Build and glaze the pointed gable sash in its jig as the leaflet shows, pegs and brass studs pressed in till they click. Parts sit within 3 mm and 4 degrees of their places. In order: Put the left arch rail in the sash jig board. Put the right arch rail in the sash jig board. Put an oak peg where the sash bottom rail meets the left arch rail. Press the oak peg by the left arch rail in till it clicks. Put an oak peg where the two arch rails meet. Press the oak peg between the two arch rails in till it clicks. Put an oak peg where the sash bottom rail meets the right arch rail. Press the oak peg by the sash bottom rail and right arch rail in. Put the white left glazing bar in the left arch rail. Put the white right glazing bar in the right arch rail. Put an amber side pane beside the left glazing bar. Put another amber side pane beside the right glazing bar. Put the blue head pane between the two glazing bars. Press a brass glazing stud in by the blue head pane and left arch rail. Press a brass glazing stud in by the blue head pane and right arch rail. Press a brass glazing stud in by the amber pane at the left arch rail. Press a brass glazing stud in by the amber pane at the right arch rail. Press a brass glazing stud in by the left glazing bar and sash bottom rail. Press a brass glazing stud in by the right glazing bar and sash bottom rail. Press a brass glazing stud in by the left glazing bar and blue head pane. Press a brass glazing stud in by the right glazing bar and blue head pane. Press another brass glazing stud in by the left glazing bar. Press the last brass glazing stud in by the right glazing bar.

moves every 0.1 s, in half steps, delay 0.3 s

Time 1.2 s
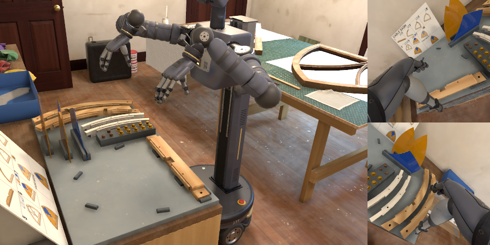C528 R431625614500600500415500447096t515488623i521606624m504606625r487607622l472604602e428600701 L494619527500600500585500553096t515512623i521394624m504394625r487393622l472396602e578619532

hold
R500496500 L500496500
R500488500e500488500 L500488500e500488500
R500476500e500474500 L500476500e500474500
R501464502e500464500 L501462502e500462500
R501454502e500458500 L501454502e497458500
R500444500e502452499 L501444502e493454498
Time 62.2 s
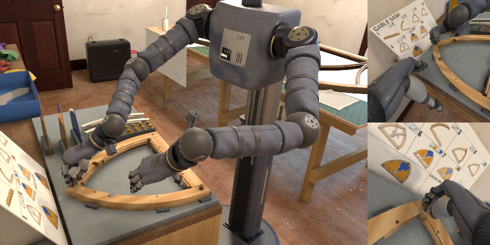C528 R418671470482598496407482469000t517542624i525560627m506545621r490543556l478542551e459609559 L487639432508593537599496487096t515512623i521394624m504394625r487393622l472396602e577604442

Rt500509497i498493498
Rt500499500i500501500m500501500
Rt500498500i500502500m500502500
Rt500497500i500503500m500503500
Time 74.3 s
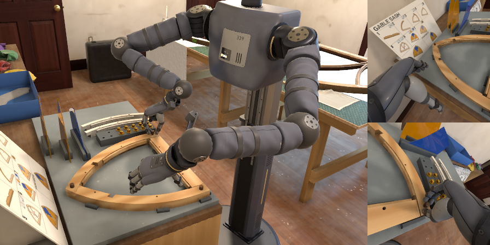C528 R474672555495600501402495520018t514530624i525563625m506564625r490542557l478541552e441599592 L487639432508593537599496487096t515512623i521394624m504394625r487393622l472396602e577604442

Rr500500502
Rr500500502l500500502
hold
Rl500500502
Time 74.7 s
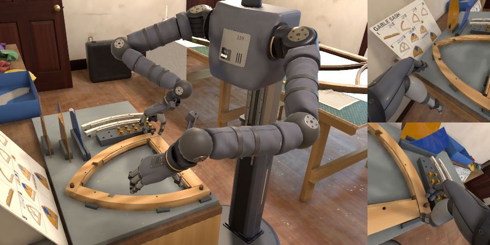C528 R474671555495600501402495520041t515519624i524575625m506575625r490540563l478540555e441599592 L487639432508593537599496487096t515512623i521394624m504394625r487393622l472396602e577604442

R500498500
R500492500l501499502
R500482500
R498476501
R487480503500500497500e491476514
R477490504499500496500e488470523
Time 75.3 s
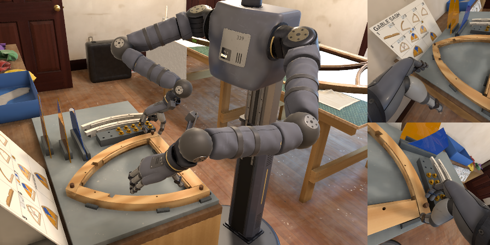C528 R474671555495600501402495520042t515518624i524575625m506575625r490540566l478539559e441598592 L487639432508593537599496487096t515512623i521394624m504394625r487393622l472396602e577604442

R471494506499500496500
R470494508499500496500
R472496508499500496500
R478498506499500496500
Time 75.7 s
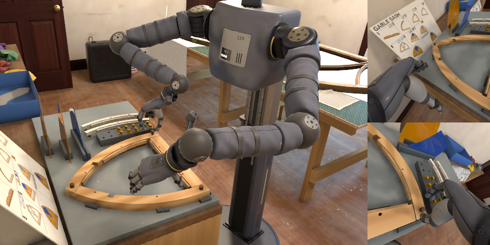C528 R472667555496600501402496520042t515518624i524575625m506575625r491540566l479539560e440594595 L487640432508593537599496487096t515512623i521394624m504394625r487393622l472396602e577604442

R489502502
R497508500
R500512500
R500516500
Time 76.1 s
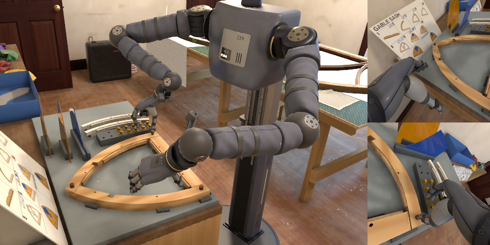C528 R466666557500600500402500520042t515518624i524575625m506575625r491540566l479539560e438589603 L487639432508593537599496487096t515512623i521394624m504394625r487393622l472396602e577604442

R500518503
R501524504
R501530504
R500528503t498498501
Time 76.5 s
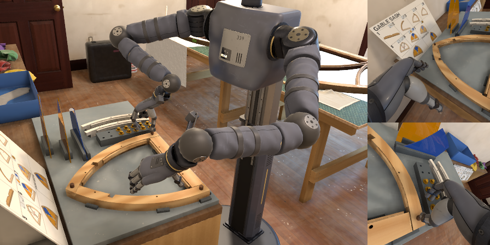C528 R465668556500600500402500520041t516519624i524575625m506575625r491540566l479539560e438590603 L487639432508593537599496487096t515512623i521394624m504394625r487393622l472396602e577604442

hold
R497526505t499496502
hold
Rt499495502
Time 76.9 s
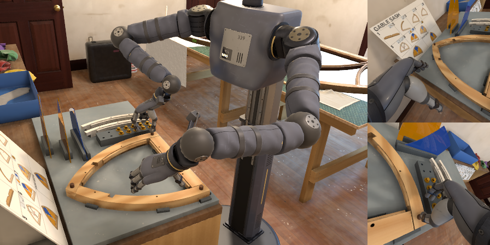C528 R466670556501600498402501520039t515521623i524575625m506575625r491540566l479539560e439591604 L488639432508593537599497487096t515512623i521394624m504394625r487393622l472396602e577604442

R498522507t500497501
R498506507t501506500i500496500m500496499r500500499l500501499e499502487
R491488511504506505500t501515497i499491499m500491498r500500497l500500498e499492493
R472468519505520506500t501524494i499487497m500488496l501500497
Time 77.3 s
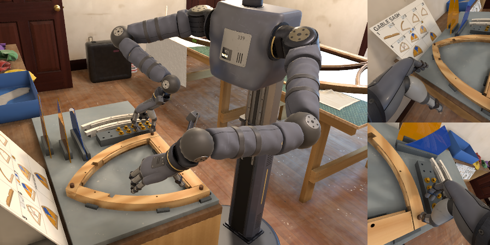C528 R466670556502600498402502520040t515520624i524575625m506575625r491540566l479539560e439591604 L488639432508593537599497487096t515512623i521394624m504394625r487393622l472396602e577604442

R452460531504536507500t499495501i500502500m500501501r500500501l500500501
R436476542505550509500t499487503m500506502
R423496548507560508500l500500502e503488540
R417506551507562508500l500500501e503488537
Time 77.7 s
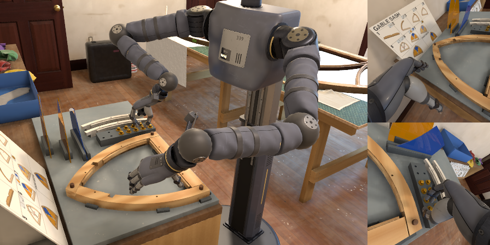C528 R462665559500600501405499530013t517537621i523565624m506566622r491540563l479539557e438589606 L487640432508593537599496487096t515512623i521394624m504394625r487393622l472396602e577604442

R419508547505560506500e505492530
R426506543505556506500e504494526
R439506540504548507500
R455504528502534506500
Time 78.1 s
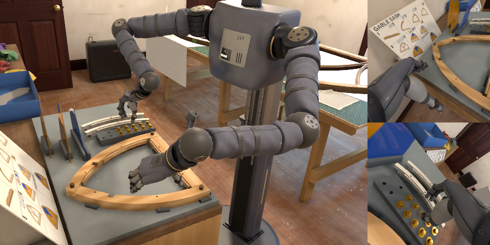C528 R445664570495600506426493567037t515521625i524573625m506573625r491540566l479539560e439585615 L487639432508593537599496487096t515512623i521394624m504394625r487393622l472396602e577604442

R472502516503520503500
R487500506501510502500
R497500503
hold
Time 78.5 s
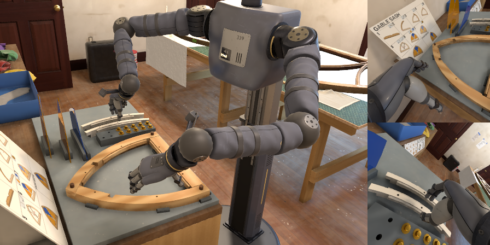C528 R433665577494599510451489586038t515520625i524573625m506573625r491540566l479539560e440585619 L487639432508593537599496487096t515512623i521394624m504394625r487393622l472396602e577604442

hold
R500514500
R500528500
R500538500
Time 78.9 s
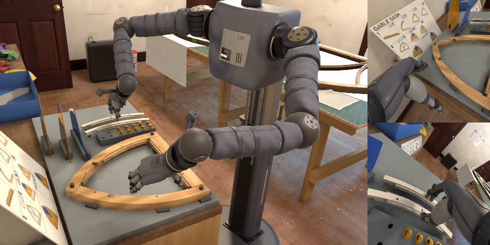C528 R432665578494599510453488587038t515520625i524573625m506573625r491540566l479539560e440585620 L487639432508593537599496487096t515512623i521394624m504394625r487393622l472396602e577604442

R500540500
R502536499
R501528502
R500516500
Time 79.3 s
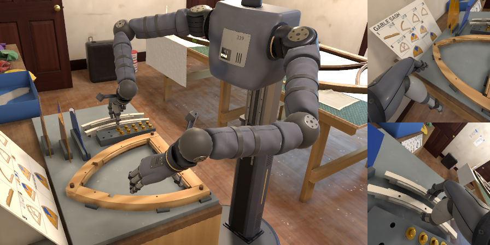C528 R432670578494599511453488587038t515520625i524573625m506573625r491540566l479539560e440587618 L487639432508593537599496487096t515512623i521394624m504394625r487393622l472396602e577604442

R500506500
hold
hold
Rt501508500i497492500m498492500
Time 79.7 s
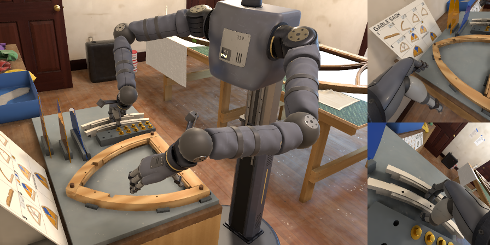C528 R432677578494599511453488587038t515520625i524573625m506573625r491540566l479539560e440590617 L487639432508593537599496487096t515512623i521394624m504394625r487393622l472396602e577604442

hold
Ri498493500
Rt500504500i500497500
Rt500507499i500495500m500497500
Rt500509498i500493499m500495499
Rt501511497i500492499m500494499
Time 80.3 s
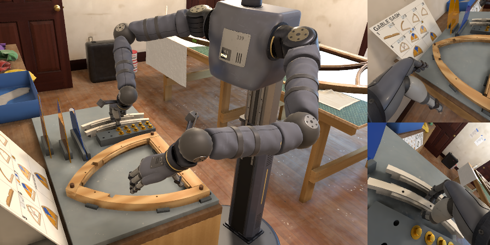C528 R432677578494599510453488587026t516526625i521567626m504566626r491540566l479539560e440590617 L487639432508593537599496487096t515512623i521394624m504394625r487393622l472396602e577604442

Rt501513496i500491498m500493498
Rt501515495i500490497
Rt501516495m500493497
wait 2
R500480500e497486503
R502458499e495474507
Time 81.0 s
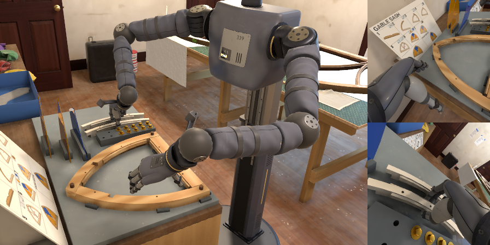C528 R432677578494599510453488587023t516526624i522565626m504564626r491540566l479539560e440590617 L487639432508593537599496487096t515512623i521394624m504394625r487393622l472396602e577604442

R504434486500498500500
R511424470499494498500
R522438433495488497500
R533464400493484495500
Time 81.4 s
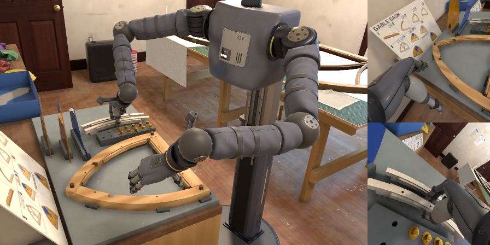C528 R432672577494599510453488587023t516526624i522565626m504564625r491540566l479539560e440588617 L487640432508593537599496487096t515512623i521394624m504394625r487393622l472396602e577604442

R538482379495482494500e491506402
R539486377495480494500e498506393
R538488379495482497500e504508398
R542490387495484497500e512504397
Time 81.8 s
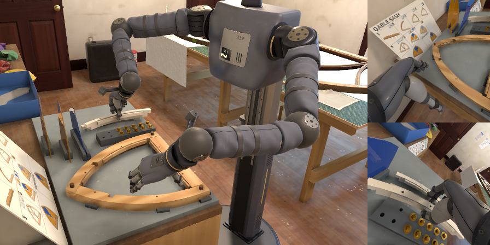C528 R436661568495600507447491585023t516526624i522565626m504564625r491540566l479539560e438585611 L487639432508593537599496487096t515512623i521394624m504394625r487393622l472396602e577604442

R542492392496486498500e516486393
R541494395498488501500e526496393
R543498397500490503500
R544500401501492502500
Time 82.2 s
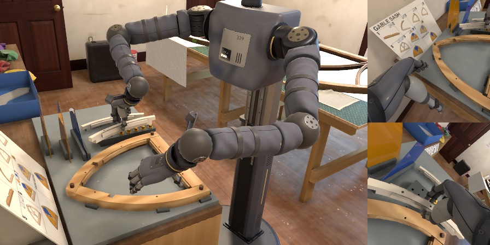C528 R445658538498600503435496576023t516526624i522565626m504564625r491540566l479539560e438586588 L487639432508593537599496487096t515512623i521394624m504394625r487393622l472396602e577604442

R542500405503494503500
R543500407504496505500
R545502408505496506500e566506405
R543506409504496507500e573502410
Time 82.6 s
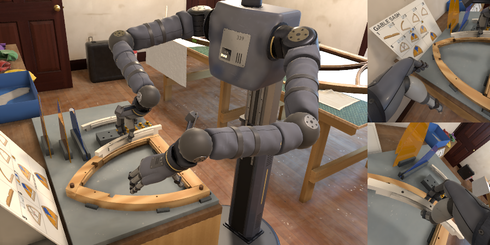C528 R454657516497600503430495571023t516526624i522565626m504564625r491540566l479539560e445587566 L487640432508593537599496487096t515512623i521394624m504394625r487393622l472396602e577604442

R537518420502496506500e572518430
R528532441501496504500e564540452
R516542470e544548480
R505538490e524542497
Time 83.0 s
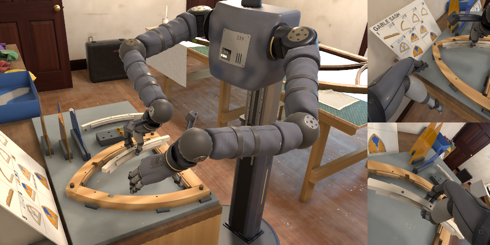C528 R462658499493600507428490569023t516526624i522565626m504564625r491540566l479539560e459589546 L487640432508593537599496487096t515512623i521394624m504394625r487393622l472396602e577604442

R498524501e508526503
hold
hold
R500500500
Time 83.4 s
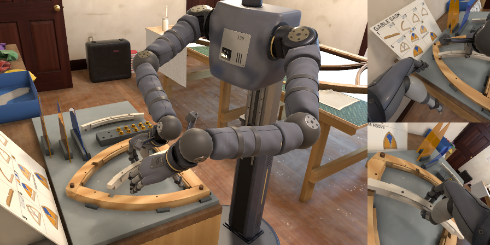C528 R467665488491599508427488567023t516526624i522565626m504564625r491540566l479539560e470597540 L487639432508593537599496487096t515512623i521394624m504394625r487393622l472396602e577604442

hold
R498510501498500501500
R498518501497500503500e505520506
R500522503498500504500e508526506
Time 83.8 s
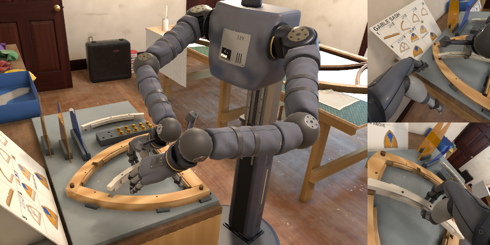C528 R467667488491599508427488567023t516526624i522565626m504564625r491540566l479539560e470598540 L487640432508593537599496487096t515512623i521394624m504394625r487393622l472396602e577604442

R500520503498500504500e507522505
R501518502
R500512500
R500512500
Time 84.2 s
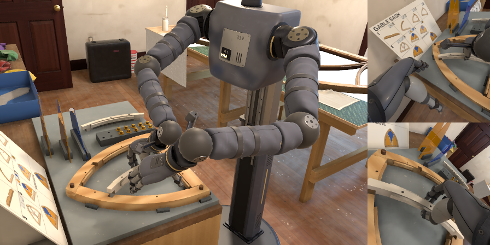C528 R466670488489599507427488568023t516526624i522565626m504564625r491540566l479539560e471602541 L487639432508593537599496487096t515512623i521394624m504394625r487393622l472396602e577604442

R500512500
R502508499499498498500
R502504499500496497500
R502500496502496499500
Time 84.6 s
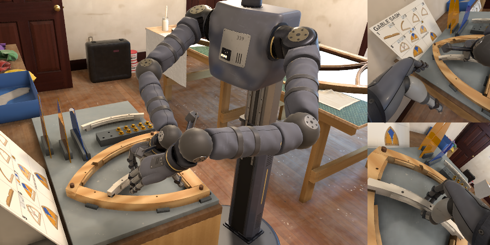C528 R466673488488599506427487567023t516526624i522565626m504564625r491540566l479539560e472604541 L487639432508593537599496487096t515512623i521394624m504394625r487393622l472396602e577604442

R502500496
R503500497500498500500e506510500
R503502497502498499500e507514505
R500502500502500499500
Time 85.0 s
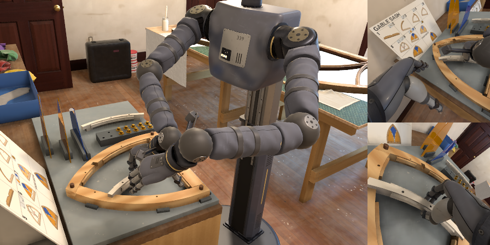C528 R467675488489599506426488566023t516526624i522565626m504564625r491540566l479539560e473604541 L487639432508593537599496487096t515512623i521394624m504394625r487393622l472396602e577604442

R498502501502502499500
R498500501500502500500
hold
hold
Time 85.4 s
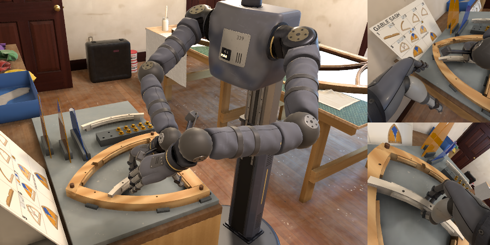C528 R467675488489599507425487565023t516527624i522565626m504564625r491540566l479539560e474606541 L487639432508593537599496487096t515512623i521394624m504394625r487393622l472396602e577604442

hold
hold
R500504500
R498508501499500498500
R498508501
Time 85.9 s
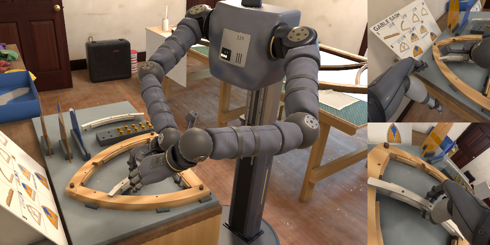C528 R467675488490599507426487566023t516527624i522565626m504564625r491540566l479539560e474606541 L487639432508593537599496487096t515512623i521394624m504394625r487393622l472396602e577604442

R498506501
R500504500
hold
hold
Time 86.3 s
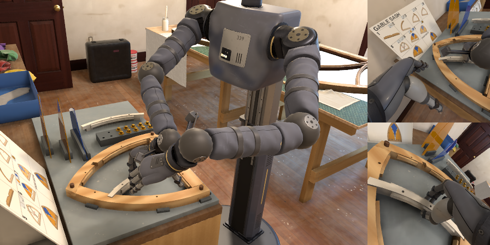C528 R466676488490599507426488566023t516527624i522565626m504564625r491540566l479539560e474607541 L487639432508593537599496487096t515512623i521394624m504394625r487393622l472396602e577604442

Rt497492500i500509500m500509500
Rt497487499i500508499m500508498
Rt497484499
Rt499492500i500505500m500506500
Rt500503500i500501500m500502501
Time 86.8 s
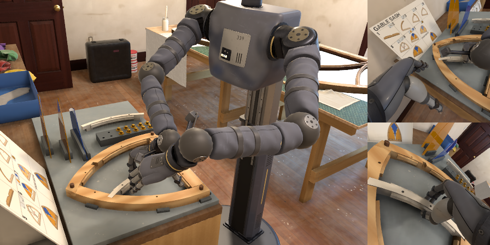C528 R466677488490599507426488566024t516526624i522566626m504565625r491540566l479539560e474607541 L487639432508593537599496487096t515512623i521394624m504394625r487393622l472396602e577604442

Rt500508501i499500501m500500502
hold
hold
Rt500502500i500499500
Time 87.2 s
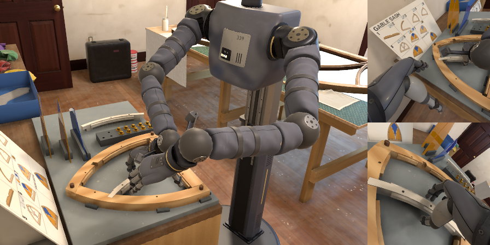C528 R467677488490599507426488566045t513514624i522574625m504574624r491540566l479539560e474607541 L487639432508593537599496487096t515512623i521394624m504394625r487393622l472396602e577604442

hold
hold
R501482502t502499500i503500500m503500500
R500462503t502499500
R492438512e461464510
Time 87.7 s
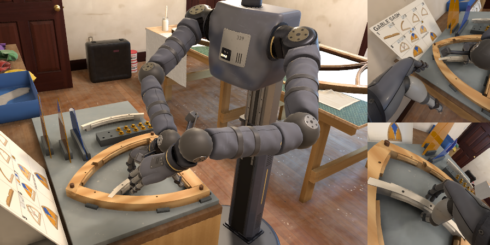C528 R467677488490599507426488566037t513521624i521573626m504573626r491540566l479539560e474607541 L487639432508593537599496487096t515512623i521394624m504394625r487393622l472396602e577604442

R484428530499502498500e439440518
R469444564499504496500e419442550
R455468597498504494500e409458579
R445484614496506493500e410448591
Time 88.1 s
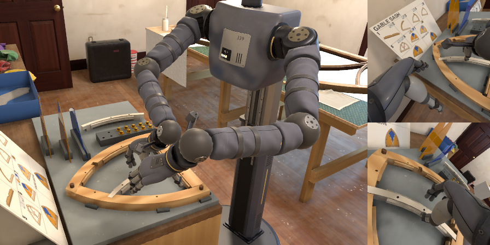C528 R466667489490599506426488566037t515520624i524573626m507573626r491540566l479539560e470604542 L487640432508593537599496487096t515512623i521394624m504394625r487393622l472396602e577604442

R445488617496506493500e420428591
R445490617496506493500e432432596
R448492617498508494500e444456607
R449494616498508494500e455472616
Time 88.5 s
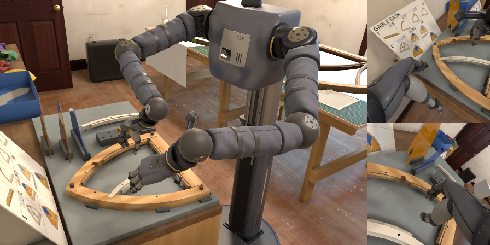C528 R456661509494600503428493569037t515520624i524573626m507573626r491540566l479539560e452592557 L487639432508593537599496487096t515512623i521394624m504394625r487393622l472396602e577604442

R451498617498510494500e466480620
R452502619499512496500e477486620
R456506617500512497500e487488620
R458510616500514500500e498492613
